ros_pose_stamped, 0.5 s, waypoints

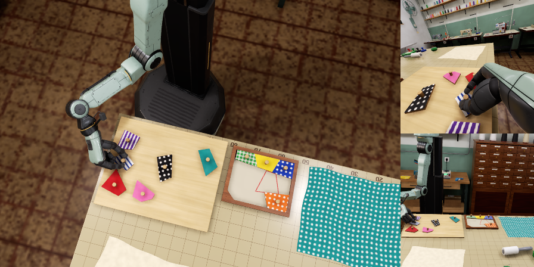R 549 67 42, -16 68 -71, 98 22 0, 9, tips 20 36 149, 21 75 151, 8 52 89, -13 48 79. Camera 655 457 1411, -24 -11 -96, -45 90 1
pose: {position: {x: 0.5492, y: 0.0675, z: 0.0421}, orientation: {x: -0.578, y: -0.723, z: -0.234, w: 0.297}}
gripper: {position: 0.0087}
thumb: {thumb_x: 0.0200, thumb_y: 0.0360, thumb_z: 0.1492}
index: {index_x: 0.0211, index_y: 0.0755, index_z: 0.1506}
middle: {middle_x: 0.0083, middle_y: 0.0521, middle_z: 0.0893}
ring: {ring_x: -0.0134, ring_y: 0.0484, ring_z: 0.0795}

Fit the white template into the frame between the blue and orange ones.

pose: {position: {x: 0.5493, y: 0.0674, z: 0.0371}, orientation: {x: -0.578, y: -0.723, z: -0.235, w: 0.297}}
gripper: {position: 0.0000}
thumb: {thumb_x: 0.0193, thumb_y: 0.0431, thumb_z: 0.1484}
index: {index_x: 0.0213, index_y: 0.0661, index_z: 0.1500}
middle: {middle_x: 0.0082, middle_y: 0.0521, middle_z: 0.0894}
ring: {ring_x: -0.0134, ring_y: 0.0484, ring_z: 0.0796}
